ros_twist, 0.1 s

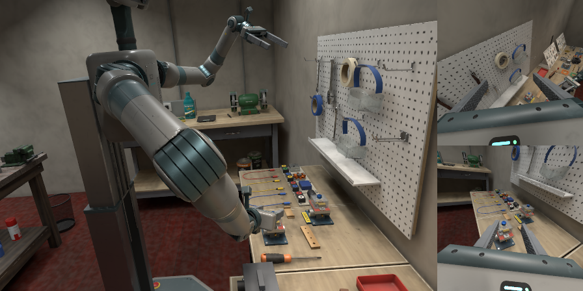R 497 -181 161, 47 80 -38, 86 -50 0, 62. L 623 311 694, 63 -63 -46, -71 -71 0, 128. Base. Camera 364 -1041 700, -3 95 -32, 100 0 -9

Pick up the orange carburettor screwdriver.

right_twist: {linear: {x: 0.012, y: -0.065, z: -0.104}, angular: {x: 0.17, y: -0.15, z: -1.24}}
right_gripper: {position: 0.062}
left_twist: {linear: {x: 0.003, y: 0.004, z: -0.002}, angular: {x: 0.00, y: 0.00, z: 0.00}}
left_gripper: {position: 0.128}
cmd_vel: {linear: {x: 0.000, y: 0.000}, angular: {z: 0.00}}
